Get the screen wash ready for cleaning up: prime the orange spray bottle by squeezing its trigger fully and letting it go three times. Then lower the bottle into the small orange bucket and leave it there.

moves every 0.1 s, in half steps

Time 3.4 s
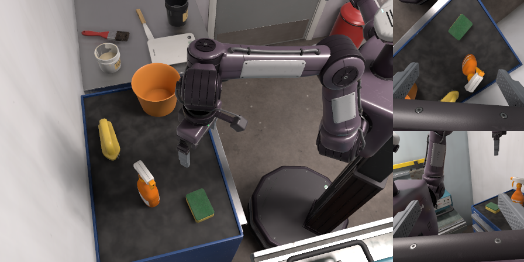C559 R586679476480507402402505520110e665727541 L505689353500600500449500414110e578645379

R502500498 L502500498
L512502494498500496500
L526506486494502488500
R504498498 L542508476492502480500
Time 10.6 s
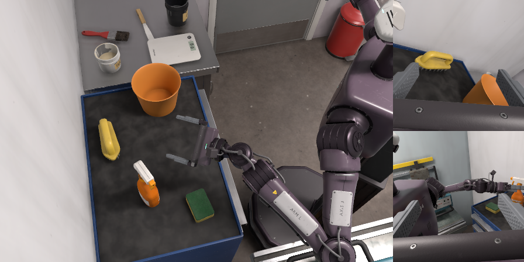C559 R586679476480507402402505520110e665727542 L485737386407517534521447582110e598750304

L480508478486468482500
L484506478486468484500
L486502476488470484500e404438501
L488502476488472482500e386406507
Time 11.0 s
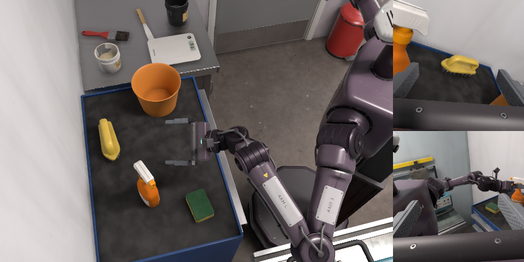C559 R586679476480507402402505520110e665727542 L481738381405531510495455589110e580741304

L492498476486474484500e382372519
L492496474488476484500
L496496476490478484500
L500498478490480484500e452346544
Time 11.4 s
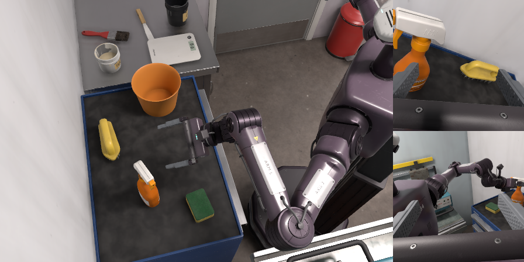C559 R586679476480507402402505520110e665727542 L479738377409541491476465590110e560713309

L500498476490480482500e472348552
L498494468488476480500e486350564
L500498468488476476500e494364576
L502494468488476476500e500394572
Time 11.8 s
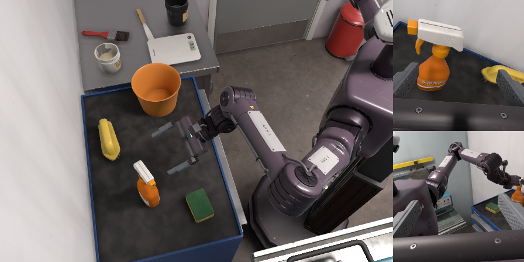C559 R586679476480507402402505520110e665727542 L478737370420552472455479587110e557682322

L502494470490478478500e502424562
L502494474494482482500e504446550
L502494478496486486500e504458540
L502496480496490490500e504470530
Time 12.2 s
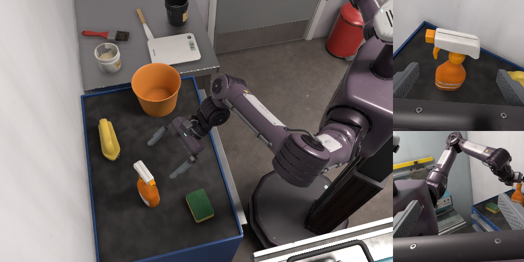C559 R586679476480507402402505520110e665727541 L478736364431560459442489581110e558669332

L502496486498494492500e502480520
L502496494e500490512
hold
hold
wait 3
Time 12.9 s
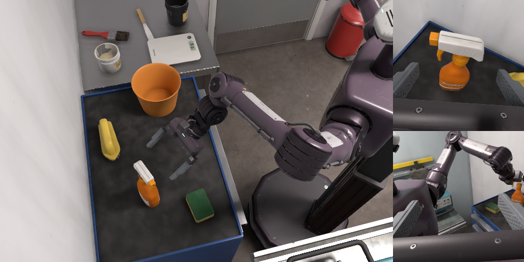C559 R586679476480507402402505520110e665727541 L478736363434562458441491580110e559666335

L504498496
hold
hold
hold
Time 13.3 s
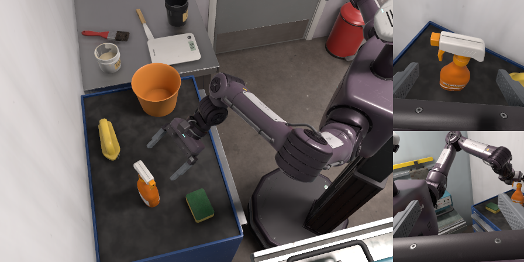C559 R586679476480507402402505520110e665727541 L478735363434562458441491580110e559666334

L494508494500500500496e498494514
L482518488e498490520
L472526482e490500514
L466532478
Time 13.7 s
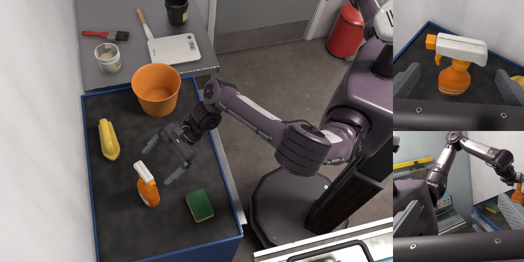C559 R586679477480507402402505520110e665727542 L473740360434562457440491580106e559665336

L466532474500502502500
L468530474
L474526480
L478522484e480522498
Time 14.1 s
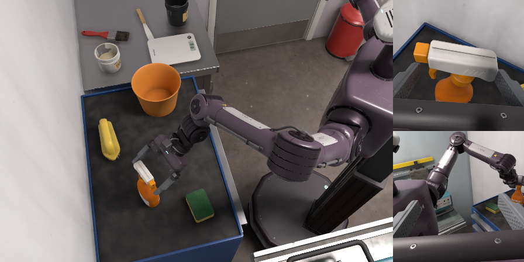C559 R586679476480507402402505520110e665727541 L466747355433561458441491580106e555669335

L484514488500500500500e482522496
L490510490
L496504494
L502500498
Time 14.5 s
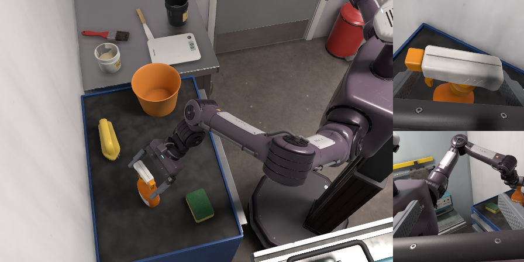C559 R586679476480507402402505520110e665727541 L463749354433561458441491580106e553672334

hold
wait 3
L502498500500500500460
L502498500500500500460
L502498498500500500460
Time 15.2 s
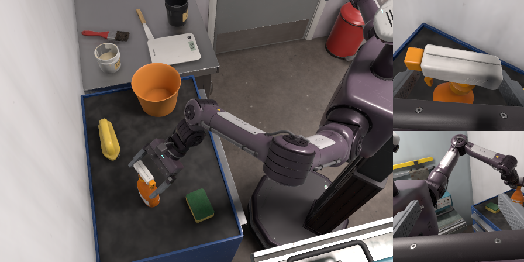C559 R586679476480507402402505520110e665727541 L463749354433561458441491580106e553672334

hold
hold
L504498500500500500463
hold
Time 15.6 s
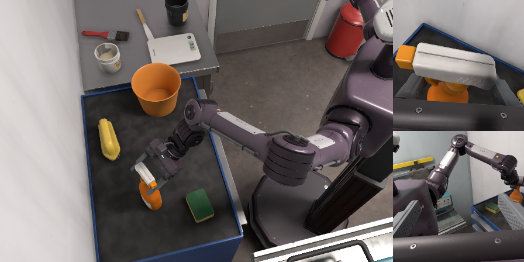C559 R586679476480507402402505520110e665727542 L463749354433561458441491580077e553672334

hold
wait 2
L502498500500500500522
hold
hold
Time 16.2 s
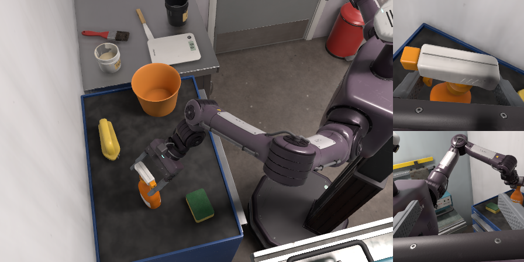C559 R586679476480507402402505520110e665727541 L463749354433561458441491580093e553672334

hold
hold
L504498498
L504498498500500500463
hold
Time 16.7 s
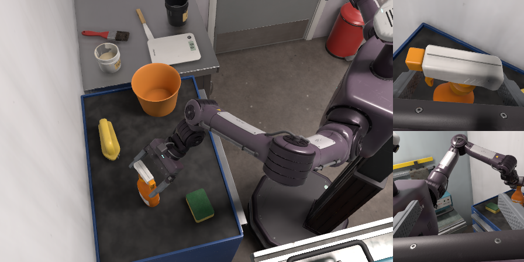C559 R586679476480507402402505520110e665727541 L463749354433561458441491580099e553672334

hold
hold
hold
hold
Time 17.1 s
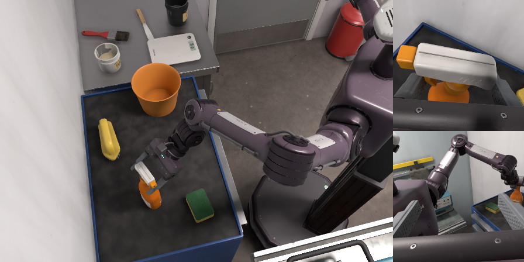C559 R586679476480507402402505520110e665727541 L463749354433561458441491580077e553672334

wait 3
L502498498498500500500
L502498498498500500522
hold
hold
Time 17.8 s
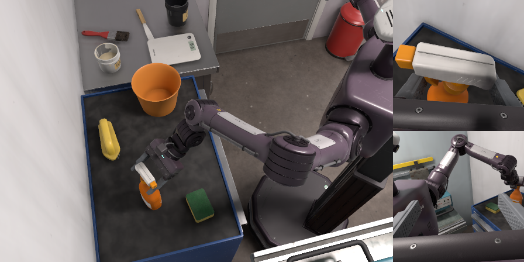C559 R586679476480507402402505520110e665727541 L463749354433561458441491580077e553672334

hold
hold
hold
hold
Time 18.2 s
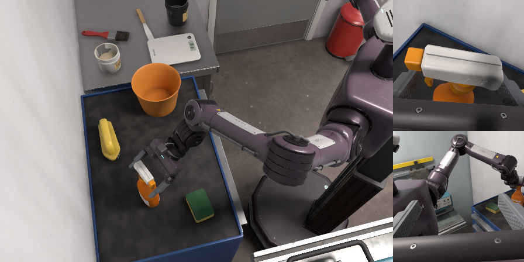C559 R586679476480507402402505520110e665727541 L463749354433561457441492580099e553672334

L504498500500500500463
hold
hold
hold
hold
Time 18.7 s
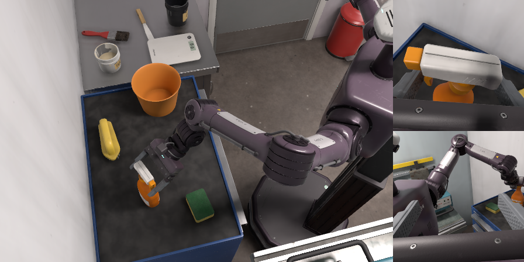C559 R586679476480507402402505520110e665727541 L463749354433561458441491580086e553672334

hold
hold
hold
hold
hold
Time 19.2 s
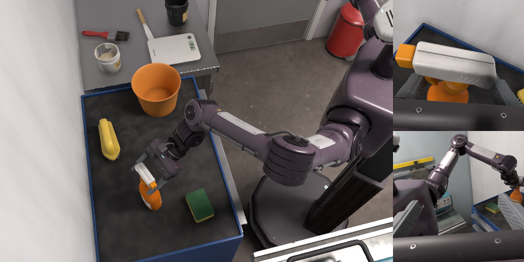C559 R586679476480507402402505520110e665727541 L463749354433561458441491580077e553672334

L502498500500500500522
hold
hold
hold
hold
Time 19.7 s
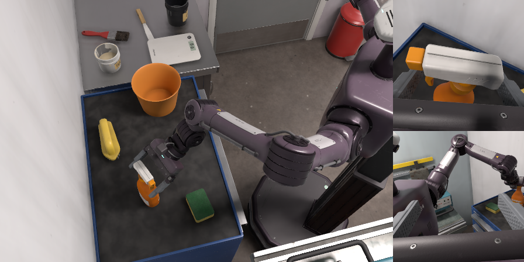C559 R586679476480507402402505520110e665727541 L463749354433561458441491580099e553672334

hold
L504496498
hold
hold
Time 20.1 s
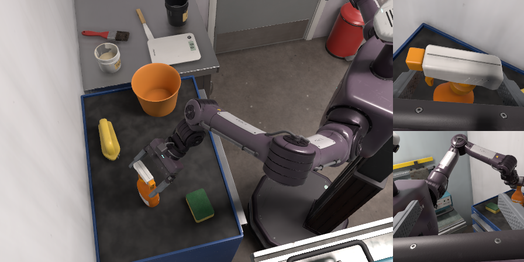C559 R586679476480507402402505520110e665727542 L463749354433561458441491580099e553672334

hold
L512494506
L522490514498500500500
L526490522494500496500
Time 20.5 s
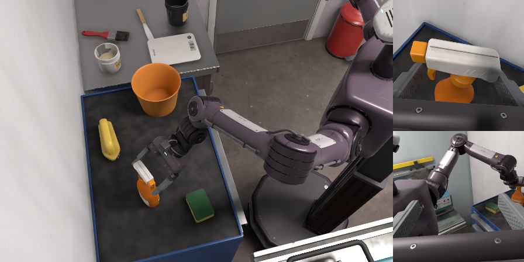C559 R586679476480507402402505520110e665727541 L466748356434561457441492580099e554671335

L526492526490500492500
L518494520490500494500
L510498512494500496500
L506498504
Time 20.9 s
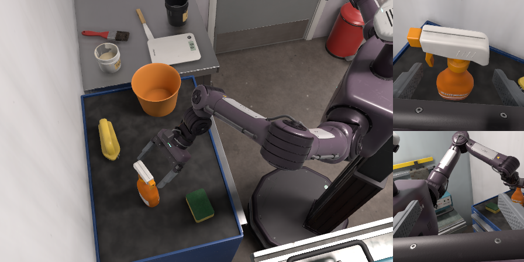C559 R586679477480507402402505520110e665727541 L469747360436561453441500581099e552669341

hold
hold
L502500498500500500460
L502500500500500500460
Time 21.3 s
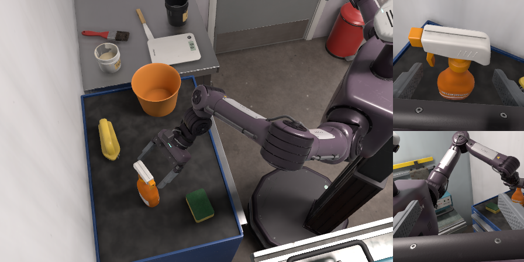C559 R586679476480507402402505520110e665727541 L469747360436561453441500581099e552668341

L502498500500500500460
hold
hold
L502498498500500500460
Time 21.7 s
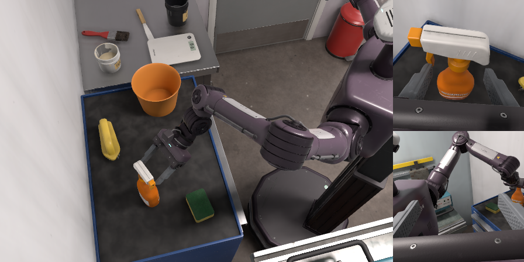C559 R586679476480507402402505520110e665727542 L469747360436561453441500581065e552668341

hold
hold
hold
hold
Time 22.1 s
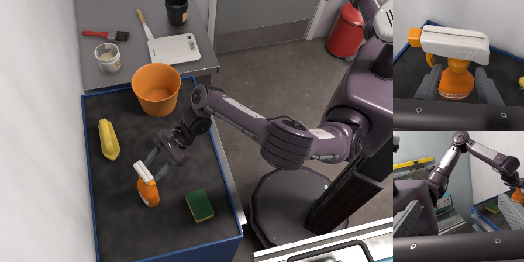C559 R586679476480507402402505520110e665727541 L469747360436561453441500581047e552668341

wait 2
L502500498
L496506494
L488512488
L484516484
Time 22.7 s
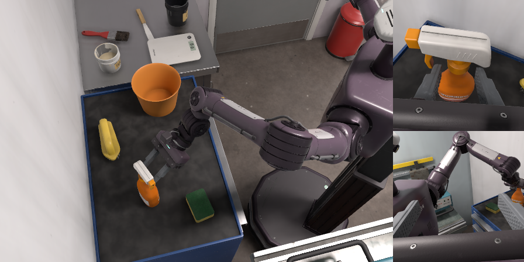C559 R586679476480507402402505520110e665727541 L467749359436561453441500581047e551669341

L484518484
L486514486
L492508492
L498502496
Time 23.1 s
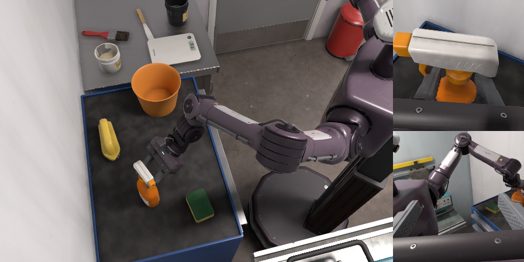C559 R586679476480507402402505520110e665727541 L464752356436562453441500581047e550671341

hold
hold
L502498498500500500468
L502498498
hold
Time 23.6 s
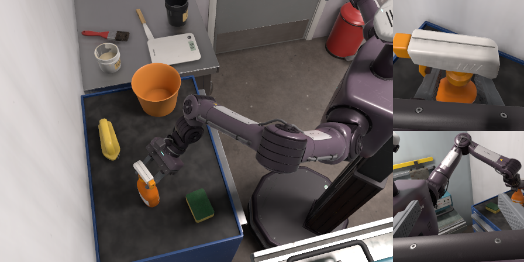C559 R586679476480507402402505520110e665727541 L464752356436561453441500581046e550671341

hold
hold
hold
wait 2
L504480500
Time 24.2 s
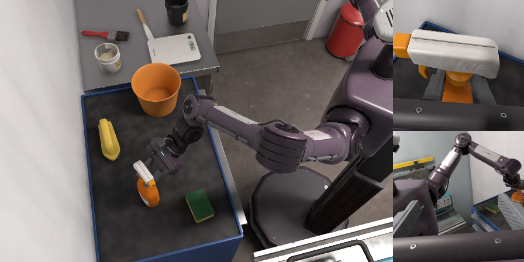C559 R586679476480507402402505520110e665727541 L464752356437562453441500581033e550671341

L504458500
L502426500
L504404502
L504392510500502502500
